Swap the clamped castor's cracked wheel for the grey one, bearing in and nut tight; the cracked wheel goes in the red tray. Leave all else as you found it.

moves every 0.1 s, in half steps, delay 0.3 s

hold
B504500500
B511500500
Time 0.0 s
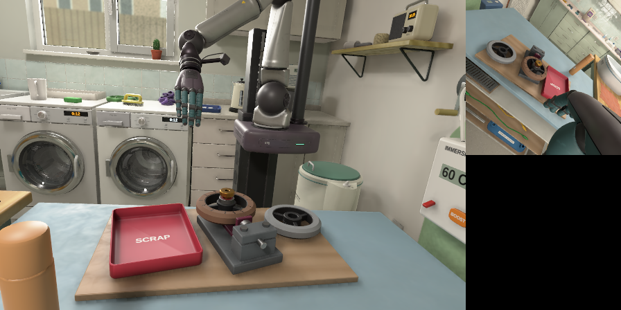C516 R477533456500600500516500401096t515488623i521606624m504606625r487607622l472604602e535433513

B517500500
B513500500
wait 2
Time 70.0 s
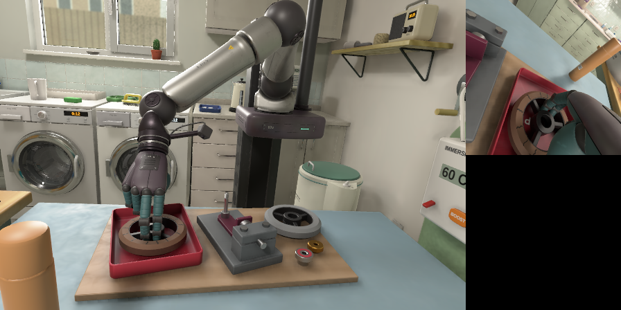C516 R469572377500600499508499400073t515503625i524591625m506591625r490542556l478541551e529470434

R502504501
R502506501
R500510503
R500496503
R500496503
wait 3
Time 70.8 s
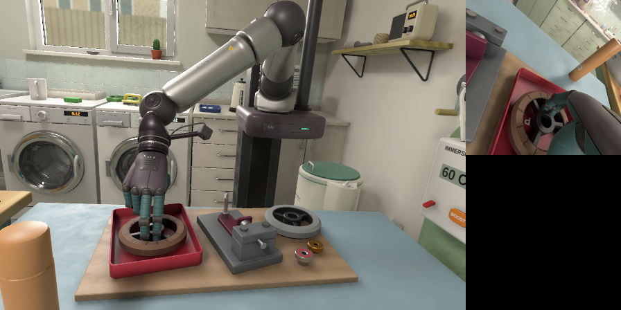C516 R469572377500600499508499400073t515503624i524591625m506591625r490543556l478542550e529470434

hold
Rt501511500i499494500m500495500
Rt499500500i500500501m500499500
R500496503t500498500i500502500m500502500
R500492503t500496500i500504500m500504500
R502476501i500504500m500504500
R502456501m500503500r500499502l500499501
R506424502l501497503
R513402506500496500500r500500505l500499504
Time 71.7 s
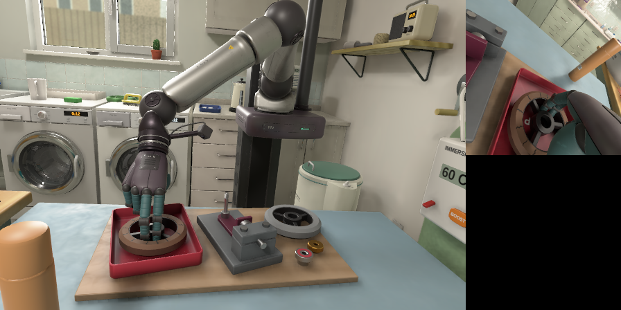C516 R469572377500600499508499400079t515500624i524594625m506593625r490543556l478542550e529470434

R534396513500488500500r500499504l501499503
R554406520500480500500r500499506l501499505
R584434527500470500500i499499500r500499505l501499504
R608460534501462498500r500499504l500500504
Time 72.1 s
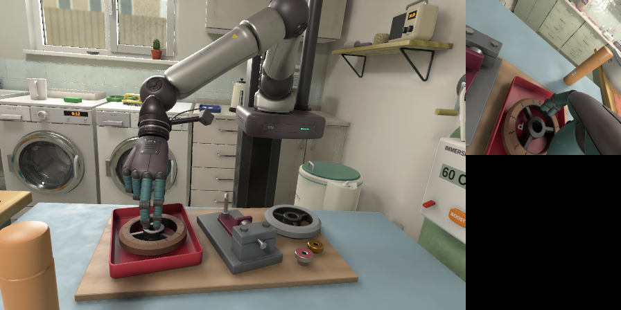C516 R470562377500600499509499400083t515498624i524597626m506596625r490542558l478540553e532464437

R627482540501456498500r500500502
R637492543501454498500r500500501
R641496544500452500500
R644498547500452500500
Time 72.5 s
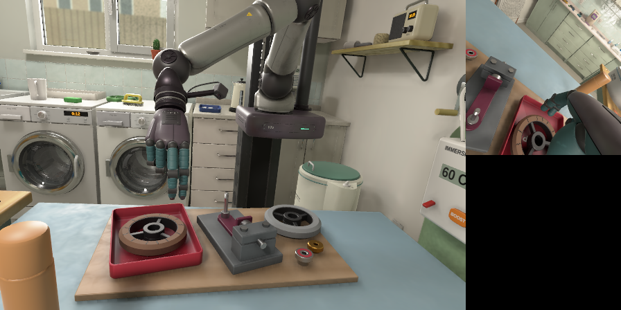C516 R481550380500600498522499403083t515498624i523596626m506596625r490540565l479539559e539454442

R644500547500450500500
R644500547501450498500
R638506545501452498500
R630516542501456498500e547486525
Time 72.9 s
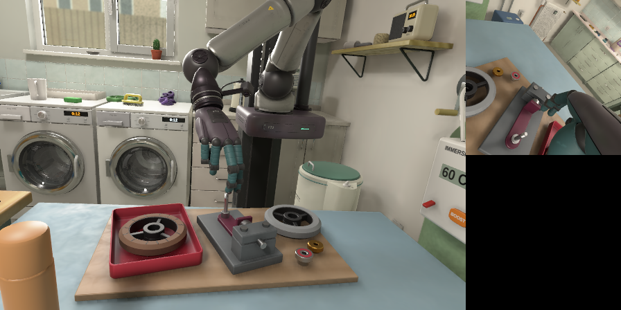C516 R503550387500600499546499411083t515498624i523596626m506596625r490540566l478539560e547447448

R606540536501464498500
R577562527500474500500
R545570518
R522564508
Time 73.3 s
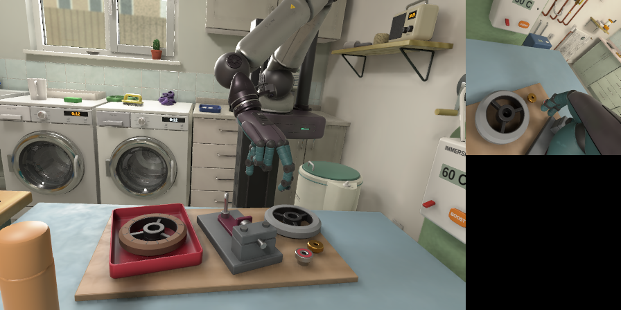C516 R525551394500600499568499427083t515498624i523596626m506596625r490540566l478539560e555442454

R509542505
hold
hold
R499502502
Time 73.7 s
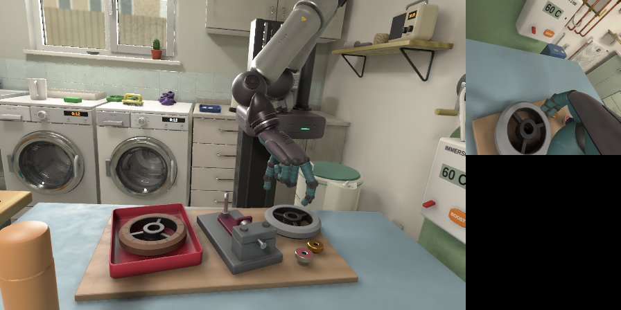C516 R536560397500600499576499435083t515498624i523596626m506596625r490540566l478539560e558446452

hold
hold
hold
hold
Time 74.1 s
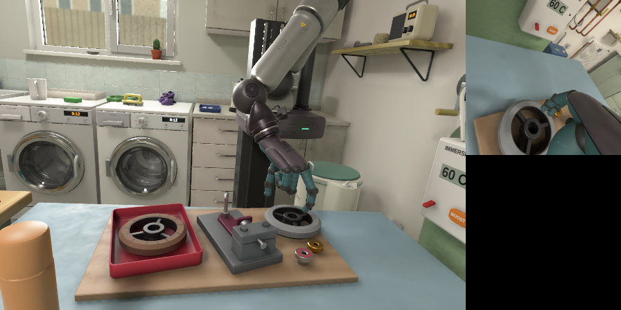C516 R536563397500600499576499435083t515498624i523596626m506596625r490540566l478539560e558447450

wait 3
R497514503500496500500
R496528505500494500500
R496542505501492498500
R497548503500492500500
R497542503
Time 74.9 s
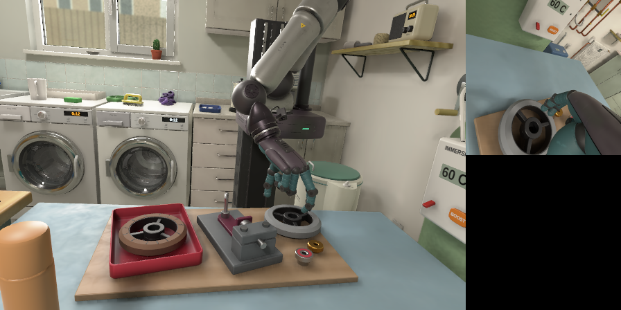C516 R536564397500600499576499436083t515498624i523596626m506596625r490540566l478539560e558448450

R499532502498496499500
R499518502
R499508502
hold
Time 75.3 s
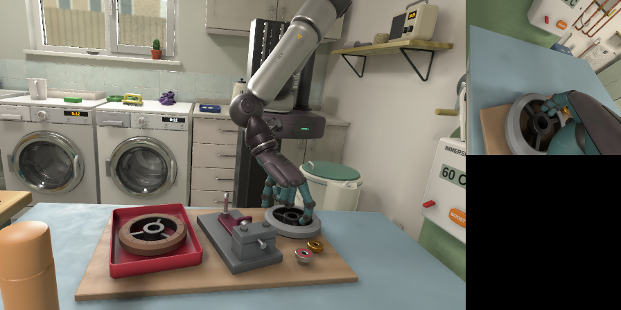C516 R535571397500600499579499438083t515498624i523596626m506596625r490540566l478539560e557452446

hold
hold
Rt500505500i500496500m500495500
R500498503
Rt500505500i500496500m500495500
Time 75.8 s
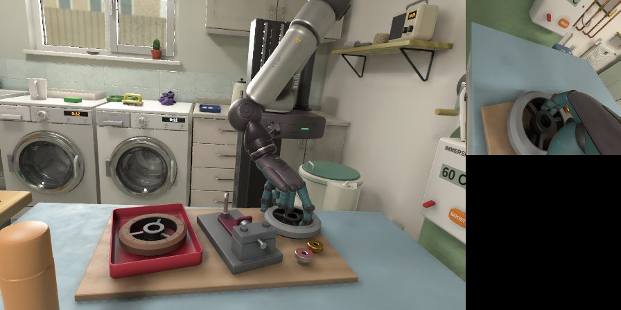C516 R535573397501600499579499439083t515498624i523596626m506596625r490540566l478539560e556454444

Ri500499500m500499500
R502498501t500512501i500496501m500495500r500500498l501500498
Rt501520500i500492500m500492499r500500497
R502488501t501522500i500490501m500490500r500500497l501500497
R499474502t501521499i499489500m500489499r500500497
R499448502m500488499r500500497l501500498
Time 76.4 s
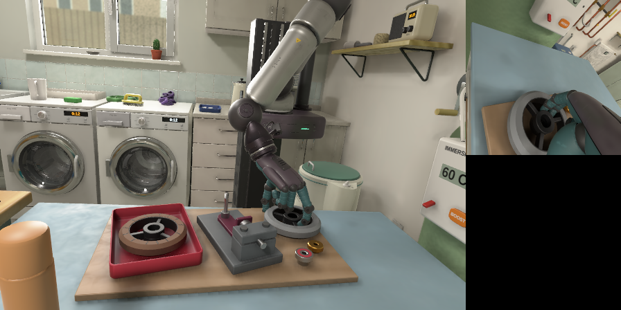C516 R535573398501600499579499439076t515502624i523593626m506592625r490540566l478539559e556454444

R496424502r500500497l501501498
R487404500500502500500m500489499r500500497l500500498
R471394497500506500500t501522499l500500498
R448406493500514500500r500501497l500500498
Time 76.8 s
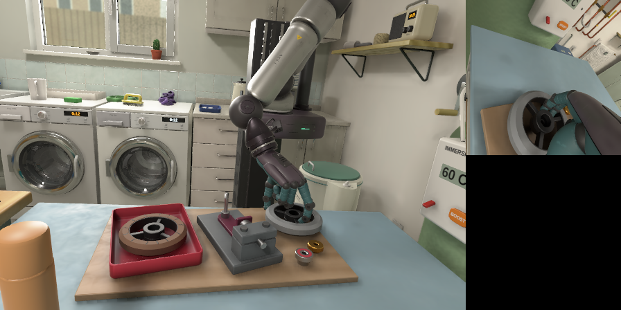C516 R536570398501600499579499439073t515504625i524592626m506591625r490540562l479539556e556452446

R424426490500522500500
R398454487500530500500
R379476481500536500500r500501499l500501499
R371490482500538500500e455526467
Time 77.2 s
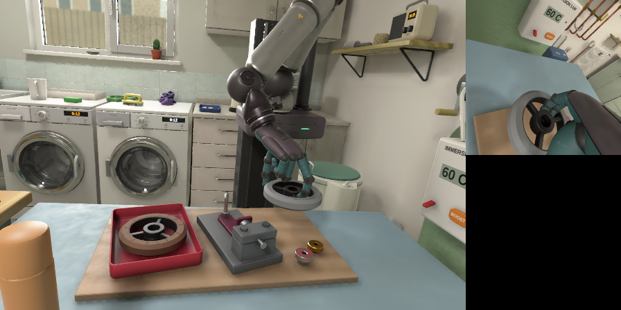C516 R532555397501600499577499437073t516503625i524592625m506591625r490540558l479540553e556443453

R374496481500536500500
R397496485500526500500t500521499m501489499r499501499l500501499
R423496489
R454498495
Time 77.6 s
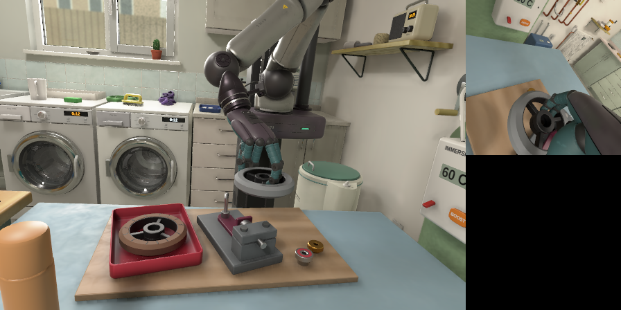C516 R515550394501600499565499424073t516503625i524592625m506591625r490542557l478541552e550444452

hold
hold
hold
hold
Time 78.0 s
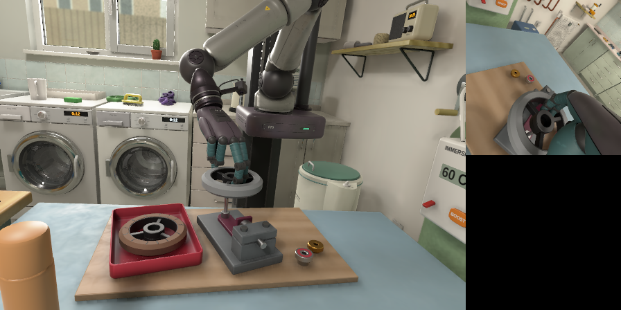C516 R501550392501600500556499417073t515503624i524592625m506591625r490542556l478542551e544447448

R499510502
R497522500
R497536500
R499542502
R499544502
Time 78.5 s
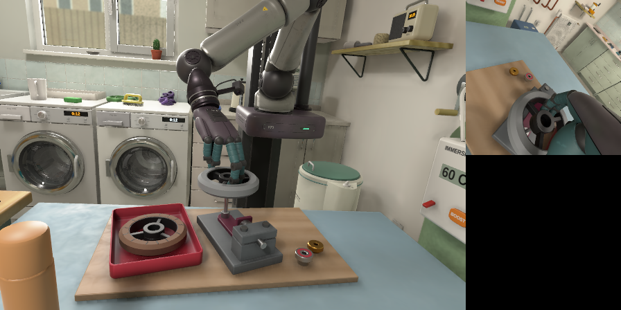C516 R500550392500600499556499417073t515503624i524592625m506591625r490542556l478542551e544448447

R500544503
R502538501
R502532501
R499524502t502521499i498489500r500501500
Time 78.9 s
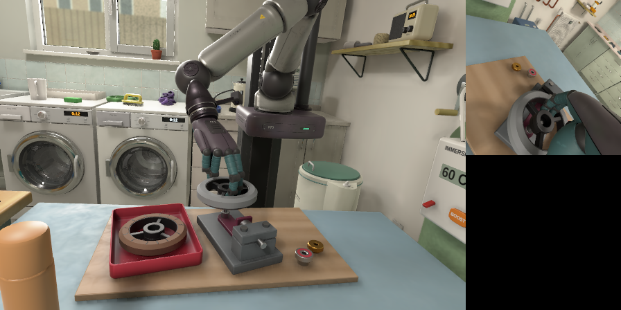C516 R500557392500600500556499417073t515503624i524592625m506591625r490542556l478542551e542451444

R499518502
hold
R500504503
hold
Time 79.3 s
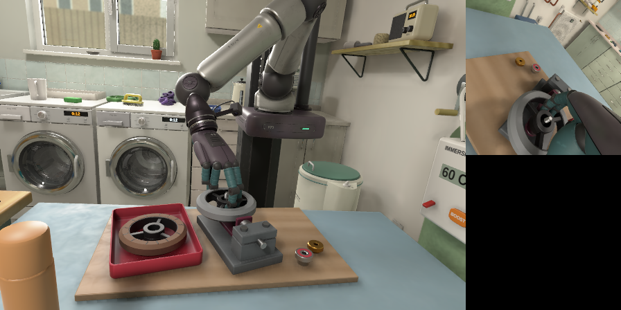C516 R500563392500600500556499417073t515503624i524592625m506591625r490543556l478542551e541455442

hold
hold
R502504501
R502506501
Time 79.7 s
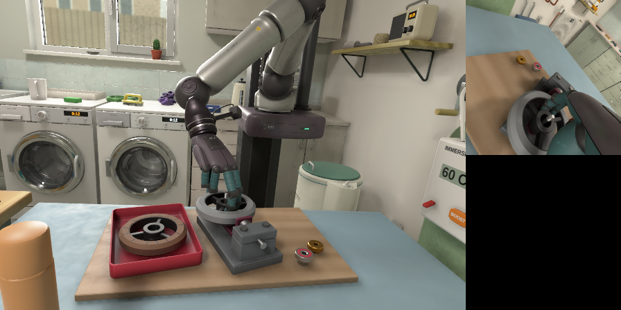C516 R500564392500600499556499417073t516503624i524592625m506591625r490543556l478542551e541455441

R500510500
R499498502t500522499m501490499
R499496502500500500500
hold
R500498503
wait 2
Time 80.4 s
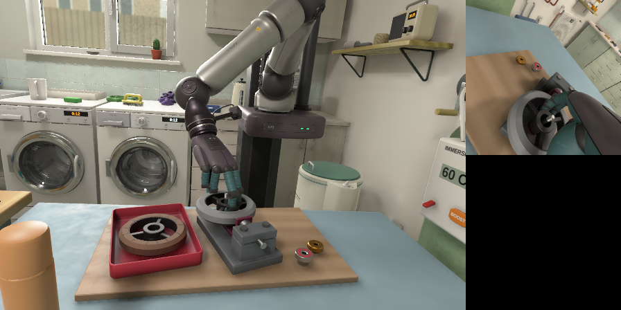C516 R500564391501600499556499417073t516503624i524591625m506591625r490543556l478542551e541455441

Rt500513500i499494501m500494500
Rt500502500i500499500m500499500
R499496502t500498500i500502500m500502500
R499494502t500496500i500504500m500504500
R499484502t500496500i500504500m500504500
R500472503r500500501l500500501
R502458501r500498503l500499504
R502448501r500499503l500499503
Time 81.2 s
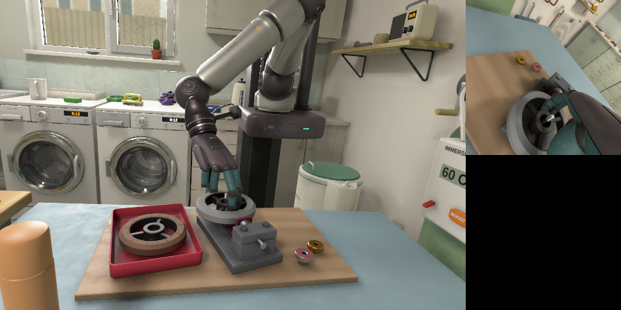C516 R499563392501600499556499417081t516499624i524595625m506594625r490543556l478542551e541455442

R502448501r500498506l501498505
R500456503r500499504l500500503
R500472503i500499500r500500504l500500503
Rr500500502
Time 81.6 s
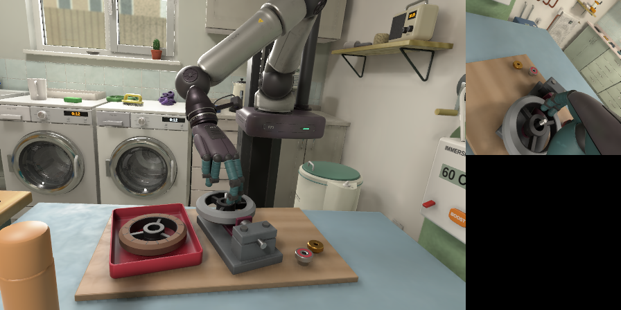C516 R500557391501600499556499417084t515497624i524597625m506596625r490542559l478541554e542452444

R499494502r500500502
Rr500500502l501500501
Rr500500502
hold
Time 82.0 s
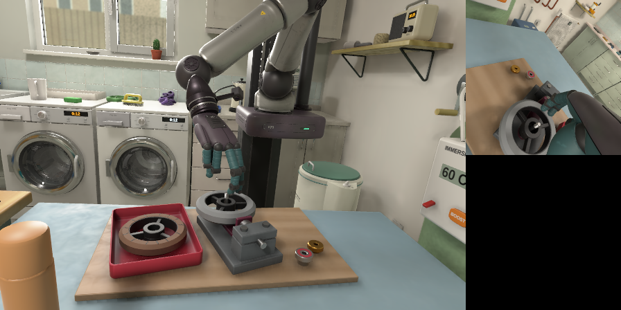C516 R500553392501600499556499417084t515497624i524596625m506596625r490541564l478540558e543449446

R503496500t500507500i500494500m500494500l500499501
R511488493t500513500i500487500m500488500
R524480481t499513500i500488500m500488500
R548480462t499512500i500488500m500488500
R575484443502500501500t500510500i500495500m500490500l501500500
R596490427t500503500i500495500m500495500
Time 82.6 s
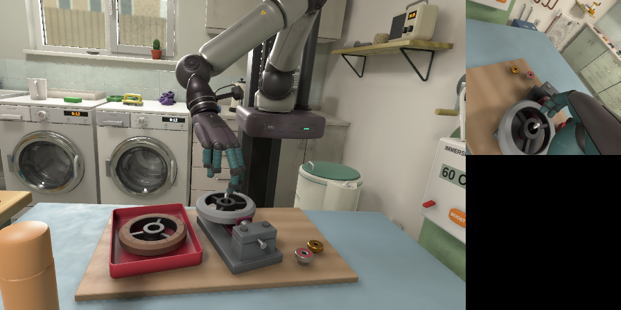C516 R500552391501600499556499417070t516504624i524589625m506590625r490541566l478539559e543449446

R607494418502500501500t500503500i500496500m500497500
R612498415t500499500i500499500m500499500
R614500413t500507499i500497499m500496499r500500498l500500499
R610508418t500503500i500498500m500498500r500499500l500499500
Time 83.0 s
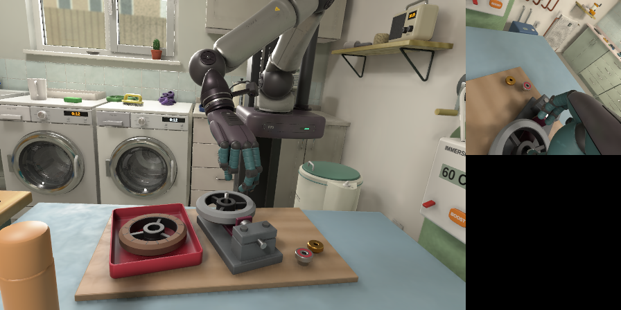C516 R510550383500600500556500417046t515516624i524578625m506576625r490541566l479539560e549448447

R600522423t501510499i500494500m500496499r500500498l500500499
R580546440t500499501i500501501m500502501r500500501l500500501
R556566456i500502500
R534572476r500500501
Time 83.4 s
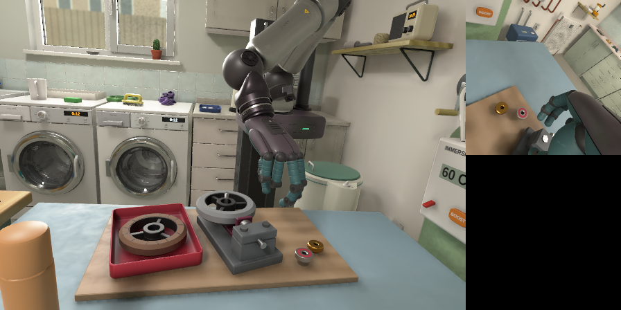C516 R527550370500600500556501417039t515520624i524574625m506573625r490540565l479539559e558452446

R515562489t500498500
R504540498
hold
hold
